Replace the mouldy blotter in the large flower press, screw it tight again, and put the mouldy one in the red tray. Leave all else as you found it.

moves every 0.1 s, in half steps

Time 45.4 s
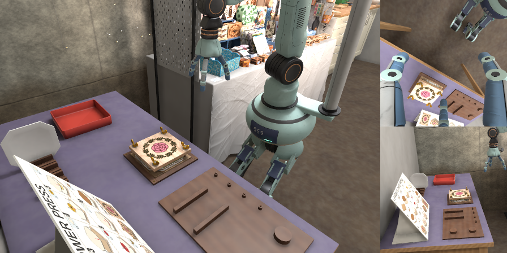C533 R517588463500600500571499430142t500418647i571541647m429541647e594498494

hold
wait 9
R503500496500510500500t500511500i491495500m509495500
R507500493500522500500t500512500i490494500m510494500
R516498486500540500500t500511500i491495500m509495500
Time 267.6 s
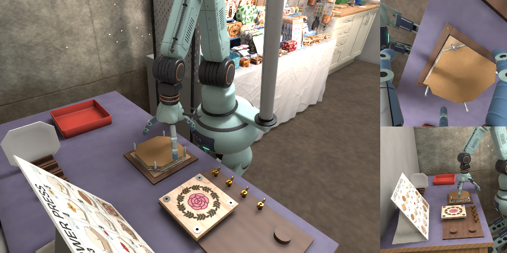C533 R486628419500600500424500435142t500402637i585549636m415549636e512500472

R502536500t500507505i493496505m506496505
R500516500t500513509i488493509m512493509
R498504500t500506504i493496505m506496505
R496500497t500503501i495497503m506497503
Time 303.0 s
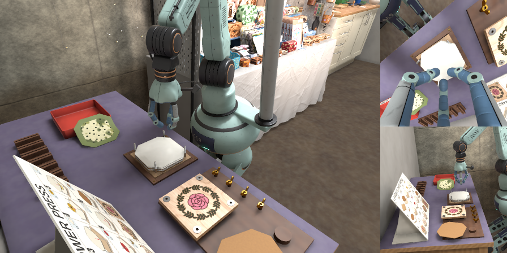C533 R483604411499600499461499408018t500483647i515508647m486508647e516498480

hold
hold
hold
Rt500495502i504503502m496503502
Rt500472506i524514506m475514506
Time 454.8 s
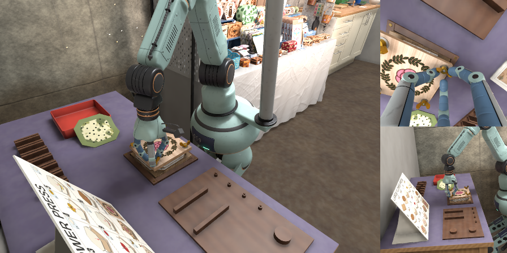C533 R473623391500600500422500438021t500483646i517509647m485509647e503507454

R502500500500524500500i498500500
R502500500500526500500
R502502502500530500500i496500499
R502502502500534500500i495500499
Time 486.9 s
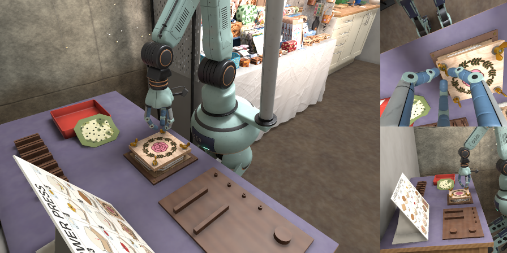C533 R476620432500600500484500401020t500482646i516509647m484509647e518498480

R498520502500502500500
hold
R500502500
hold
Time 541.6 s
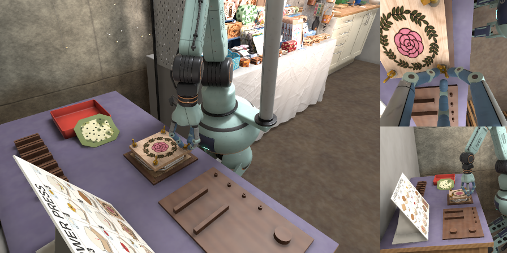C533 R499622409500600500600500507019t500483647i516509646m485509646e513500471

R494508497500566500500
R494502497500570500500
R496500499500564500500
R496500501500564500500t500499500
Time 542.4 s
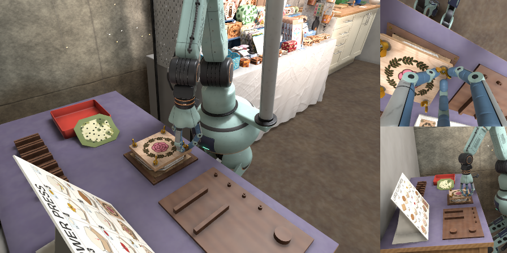C533 R497623408500600500552500415019t500483646i516509646m485509646e512500469

R495500507500610500500
R497500508498614500500
R499500508498612500500
R499500510500610500500t500498501
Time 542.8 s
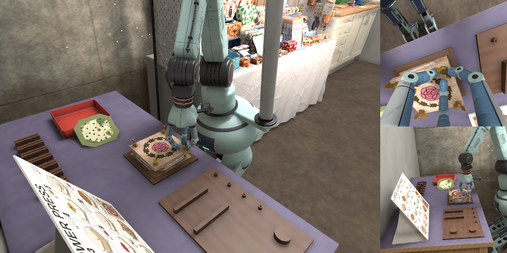C533 R496623410500600500473500404019t500483646i516509646m485509646e513500470

R501500510500614500500
R503500508500614500500
R505500507500612500500i499500500
R507500507498612500500
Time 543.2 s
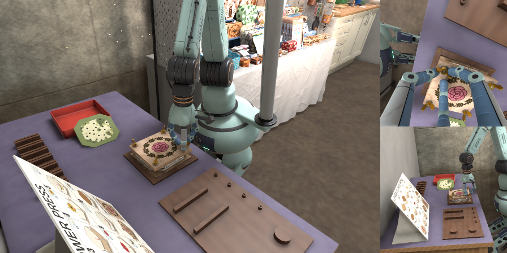C533 R496623411500600500410500455020t500482647i517509647m485509646e513500472

R507500505498612500500
R508500503500612500500i498500500
R508500501500606500500
R504500501500566500500
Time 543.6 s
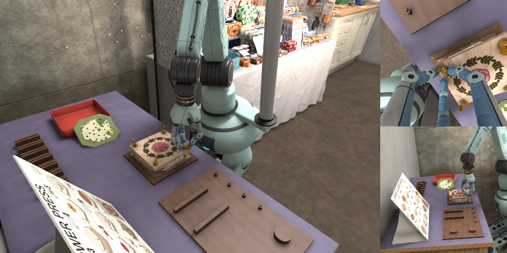C533 R498623412500600500406500535020t500482647i517509647m485509646e514499473

R502500500500524500500i497500499
R500500500
hold
R500500500500496500500i497500499
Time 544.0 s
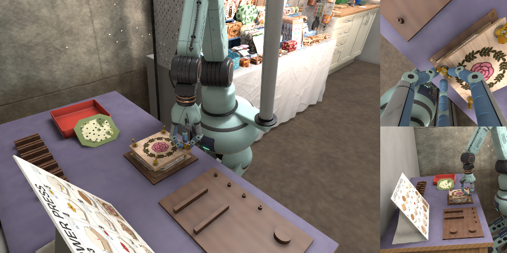C533 R498623412500600500410500544020t500481647i516509647m485509646e514499473

R498500500500472500500
R496500499500442500500
R496492499500416500500t500501500
R498480500500402500500
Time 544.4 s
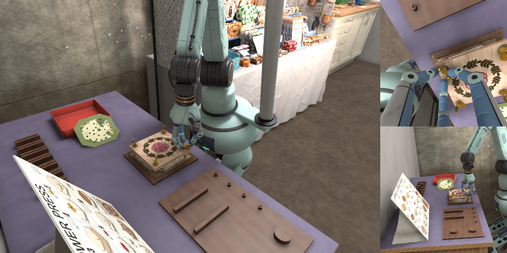C533 R497623412500600500400500508019t500481647i514509646m485509646e514499473

R500474500500394500500i501500500
R500476500500392500500
R500484500502390500500
R500494498502390500500
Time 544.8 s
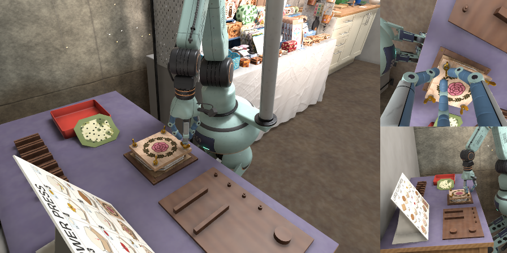C533 R497618412500600500425500434019t500482647i515509646m485509646e515498477

R503500494502392500500
R503500492500394500500
R503500492500394500500
R503500492500392500500
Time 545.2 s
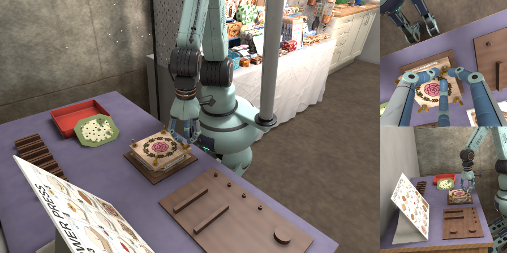C533 R498618411500600500485500401019t500482647i515509646m485509646e515499476

R503500490502392500500
R503500490502390500500
R503500490500392500500
R503500492500394500500
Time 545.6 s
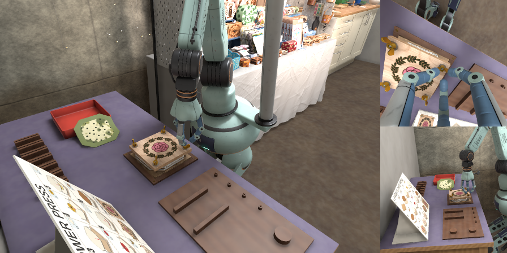C533 R498618409500600500569500427019t500482647i515509646m485509646e514499474

R503500494500394500500
R503500496500396500500
R500500498500430500500
hold
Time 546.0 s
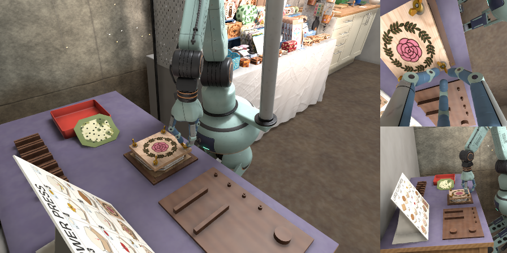C533 R499618408500600500599500487019t500482647i515509646m485509646e514499474

R500500500500496500500
hold
hold
R500512500500498500500
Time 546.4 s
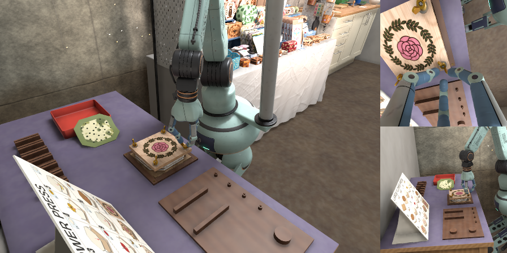C533 R499618408500600500599500489019t500482647i515509646m485509646e514499474

R500522500500496500500
R500524500500496500500
R500520502500496500500
R500512502500496500500
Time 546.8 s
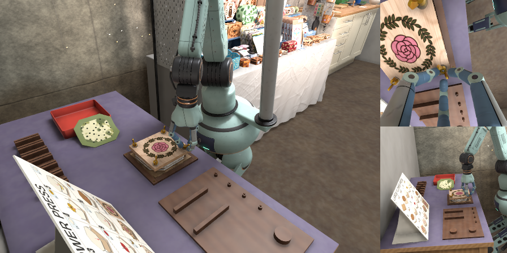C533 R499623408500600500600500493019t500482647i515509646m485509646e513500470

hold
hold
hold
R498500500500536500500
R494502497500566500500
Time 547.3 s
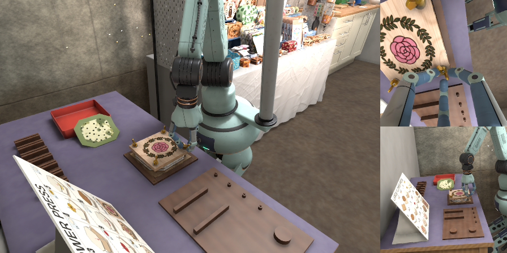C533 R499623408500600500599500483019t500482647i515509646m485509646e513500470

R494502497500558500500
R498502500500536500500
R498500500500526500500
R498500500500524500500
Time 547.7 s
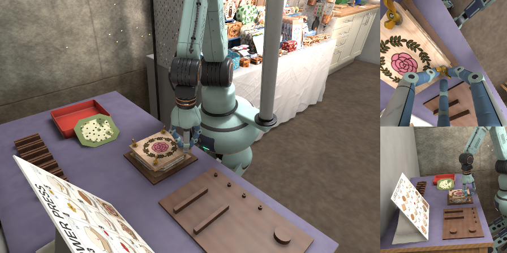C533 R498623408500600500589500454020t500482647i516509647m485509646e513500469

R498500500500524500500t500500499i500499500
R498500500500526500500i499499500
R498500500500530500500
R498500500500532500500
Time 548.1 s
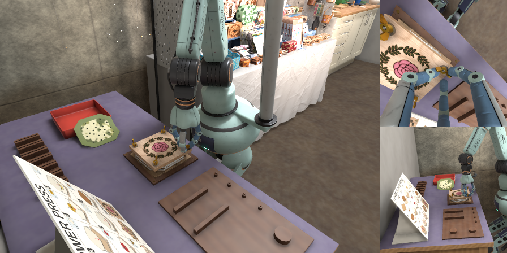C533 R497623408500600500576500435020t500482646i517509647m485509646e512500469

R496500501500536500500
R496500501500540500500
R498500502500544500500i498500499
R497500504500546500500i497500499
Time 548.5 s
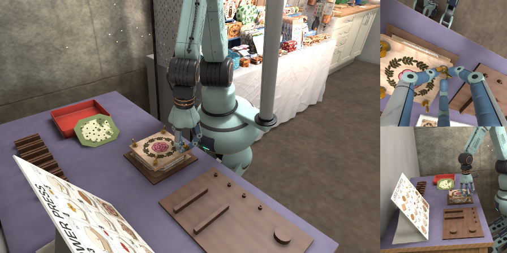C533 R497623408500600500555500416020t500482646i517509647m485509646e512500469

R496500503500548500500
R497500504500546500500t500500501
R497500504500546500500t500500501
R497500504500546500500
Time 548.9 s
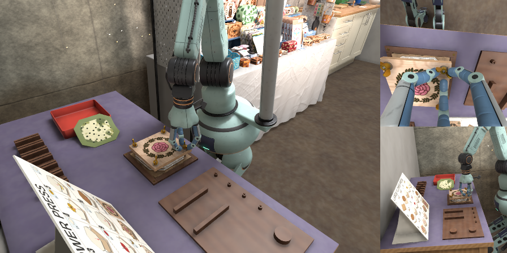C533 R496623409500600500522500403020t500482647i516509647m485509646e512500470

R497500504500546500500
R499500504500546500500i497499499
R499500504500546500500
R499500504500546500500
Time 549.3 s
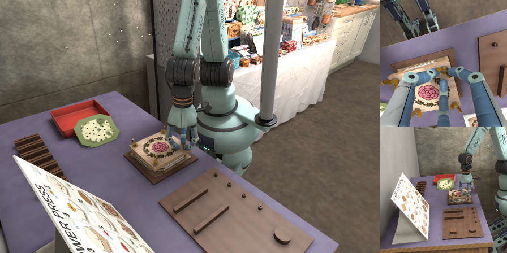C533 R495623409500600500488500401020t500483647i516509647m485509646e512500470

R499500504500546500500
R499500504500546500500t500499500i496499499
R499500504500548500500
R501500504500548500500
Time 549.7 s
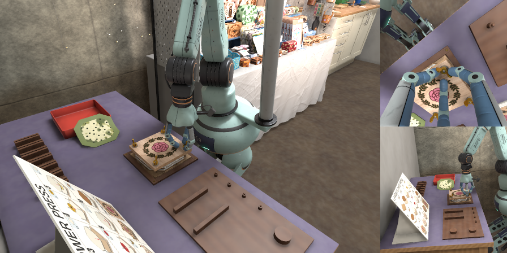C533 R495623410501600500454500411020t500483647i517509647m485509646e513500471

R501500504500546500500
R501500504500546502500t500498500i495498498
R501500504500546502500
R503500504500548500500i494499498
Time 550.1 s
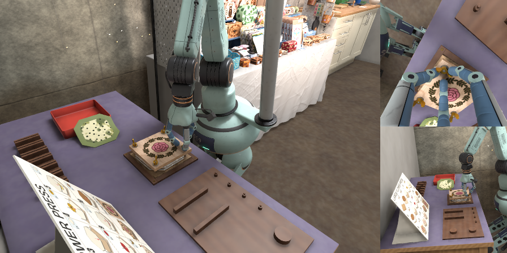C533 R495623411500600500427500432021t500482646i518509647m485509646e513500472

R503500504500548498500t500498501i493499498
R503502504500546500500i491499497
R504502503500546500500
R504500503500548500500i489499496
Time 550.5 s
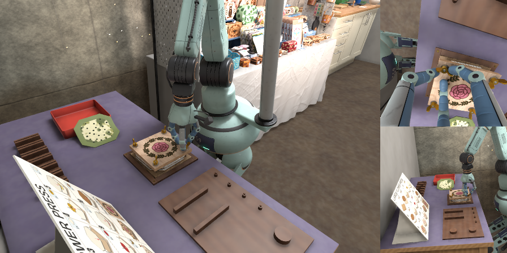C533 R496623412500600500408500461022t500482646i519509648m485509646e513499472

R504500503500548500500
R504502503500546500500i488499496
R504502503500546500500i487499495
R504500501500548500500i485500495
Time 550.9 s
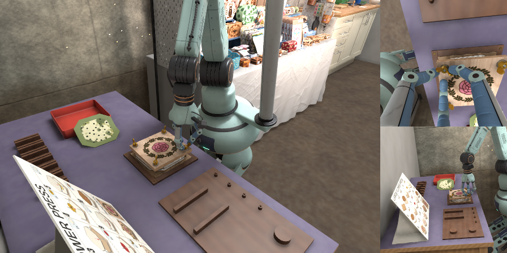C533 R497623412500600500401500490022t500482646i521508648m485509646e513499473

R504500501500548500500
R504500501500546500500i483500494
R502500500500536500500i482500494
R502502500500524500500t500498501i481500493
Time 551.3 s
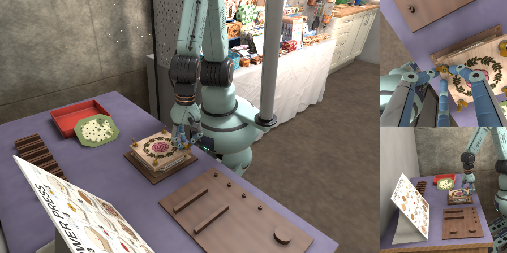C533 R497623413500600500403500522022t500482646i521508648m485509646e514499473

R502502500500518500500i480500493
R502500500500518500500i479500492
R502500500502518500500i478501492
R502502500502518500500i477501491
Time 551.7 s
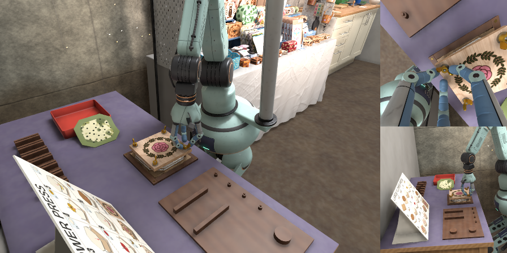C533 R498623413500600500407500536022t500483647i521508648m485509646e514499473

R500502500500518498500i476501491
R500500500500518498500t500497501i475501490
R502500500500518500500i474501490
R502502502500518500500
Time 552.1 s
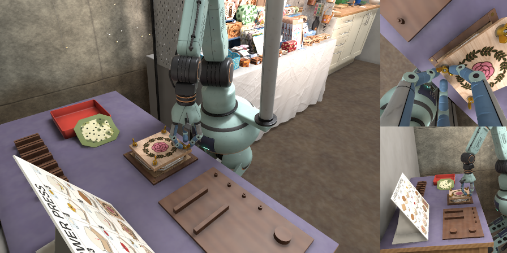C533 R498623412500600499411500546022t500483647i521509648m485509646e514499473

R502500502500518500500i473500489
R502500502502518500500i472500488
R502502502502518500500t500497501i471500488
R502500502500518500500
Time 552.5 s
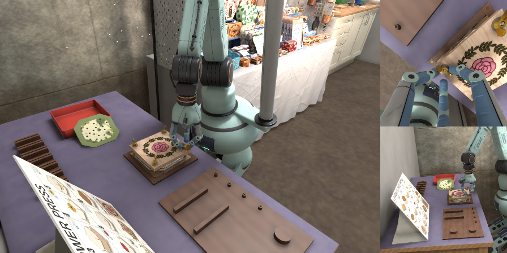C533 R498623412500600500417500556022t500483647i521509648m485509646e514499473

R502500502500520500500t500496501i470500487
R502502502500520498500i469500486
R502500502500518498500i468501486
R502500502502518500500i467501485
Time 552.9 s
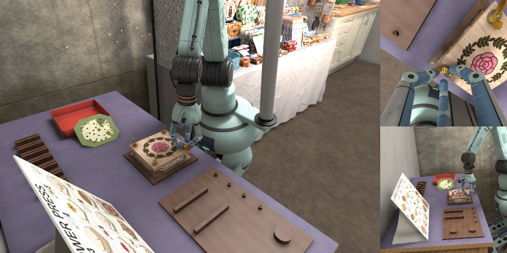C533 R499623412500600499424501565022t500482646i521509648m485509646e514499474

R500500500500500500500
Ri466501484
Ri466500484
hold
Ri466499483
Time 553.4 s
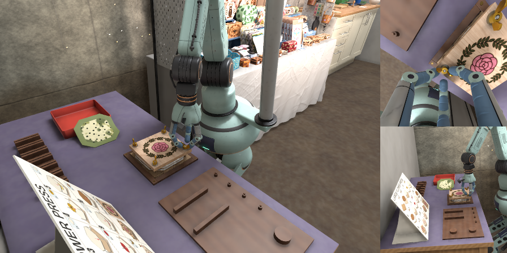C533 R498623412500600499423501564021t500482646i519510648m485509646e514499473

Rt500499501i472500487m501499500
R500500502502498500500t500501500i487498495m502499499
R500500502504490501500t500502499i492498497
R500500502504480501500i493498497
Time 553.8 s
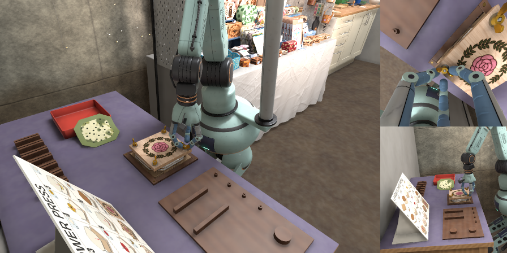C533 R498623412500600500419500559020t500483646i519509648m487508645e514499473

R498500502502474500500
R498500502500470500500t500500499i494499498m499500500
R498500502500466500500t500498501i497500499m498501501
R498500502500456500500t500493501i502502499m493504501
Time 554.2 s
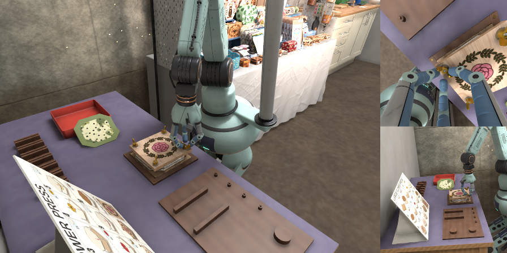C533 R498623412500600500407500537020t500482646i518510647m486508646e514499473

R496500501500444500500t500493501i504503499m493504501
R496498499500456500500
hold
R500500500500496500500
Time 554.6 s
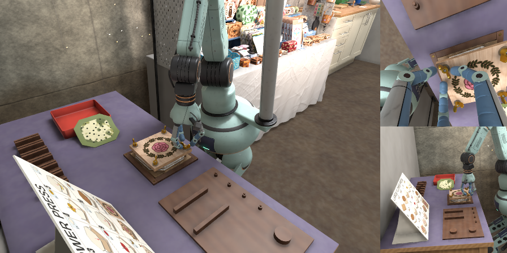C533 R497623412500600500401500513032t500476647i521512646m480512646e514499473

hold
hold
R500490500500474500500
R500480500500448500500
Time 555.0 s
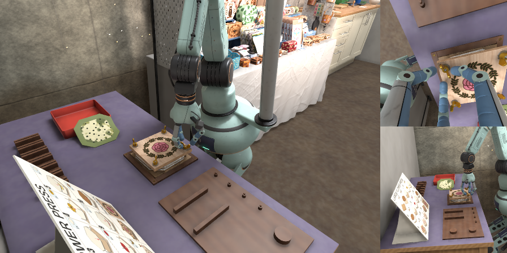C533 R497622413500600500400500500032t500476647i521512646m479512647e514499474

R500470500500442500500
R496466501502450500500t500498500i501500500m498501500
R481462510502458500500
R461460521500460500500
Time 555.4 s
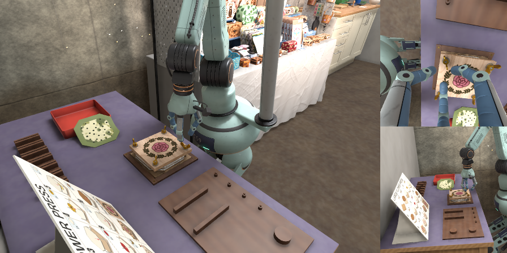C533 R495614414500600500407500464035t500474647i522512646m478513647e516498479

R435452534500450500500
R418448543499440504500
R402460551495436507500
R394478556493436509500
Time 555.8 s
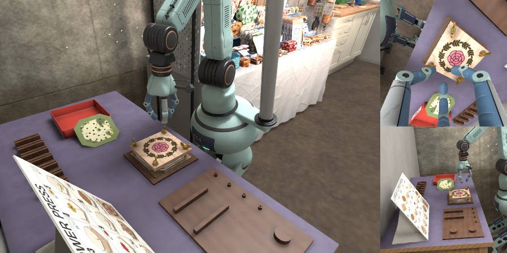C533 R476605424498600496431495428036t500474647i522513646m478513647e522497486

R389492560490438511500
R387502560486440512500
R387504560485442510500
R383504561483440508500
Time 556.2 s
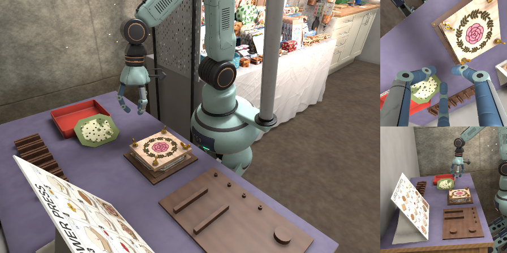C533 R451604436496598482470482406036t500474647i522513646m477513647e523497481

R385506561483440506500
R383506561481440506500
R383506561482440502500
R383506559482440500500
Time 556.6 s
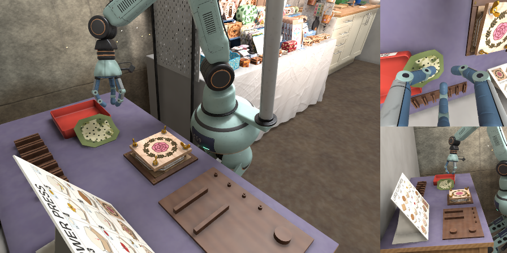C533 R427605449506595468513468406036t500474647i522513646m477513647e503501475

R383506559482442498500
R388506556482444496500
R403504550486450496500
R422504540488460496500
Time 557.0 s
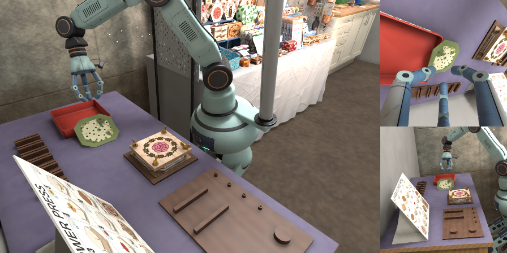C533 R405606460523590462546456423036t500474647i522513646m477513647e474515478

R446502527492472497500
R466502516496484497500
R485502506498494500500
R498502500500498500500
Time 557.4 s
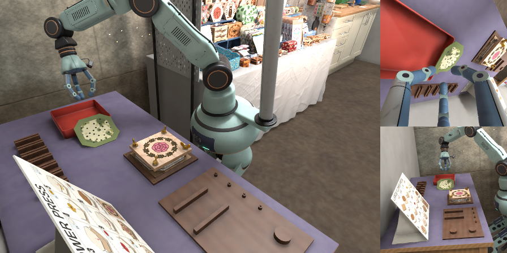C533 R398606463528588462553453429036t500474647i522513646m477513647e464523481

hold
hold
R500500500
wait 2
R500510498494500497500
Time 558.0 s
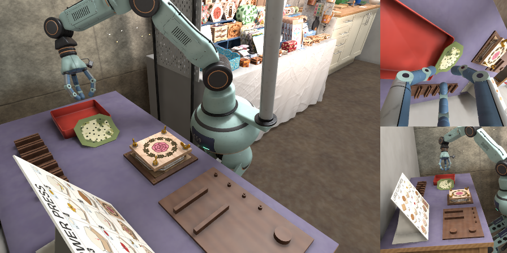C533 R399606463529588462553453430036t500474647i522513646m477513647e464523481

R501522496489500492500
R503544492480498485500
R506564489473498478500
R508570483475500478500
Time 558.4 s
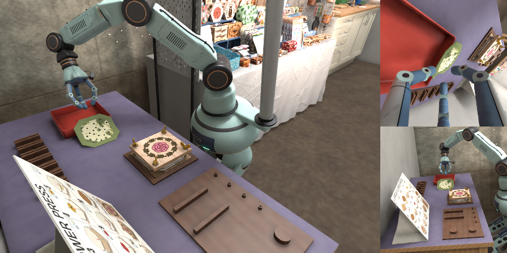C533 R400617461539577450547436439036t500474647i522513646m477513647e456531483

R513564480480500485500
R517548478487500492500
R515532480
R512522483
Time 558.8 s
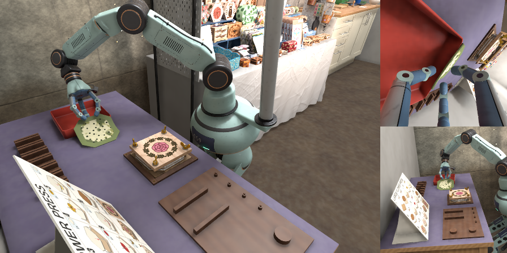C533 R403626456543571444543429444036t500474647i522513646m477513647e451538484

R510514487t500505500i496498500m504498500
R505506495500500500500
Rt500505500m504498500
Rt500505500i496498500m504498500
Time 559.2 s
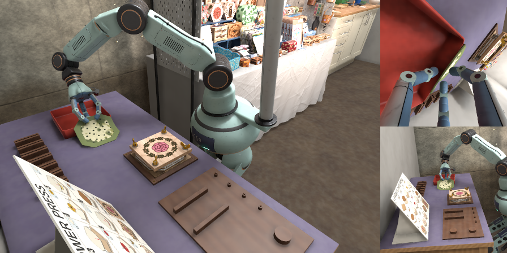C533 R404628455543571444543429444027t500479647i519511646m481511647e451538483

R500500500t500505500m504498500
Rt500505500i496498500m504497500
Rt500505500i496498500m504497500
Rt500505500m504497500
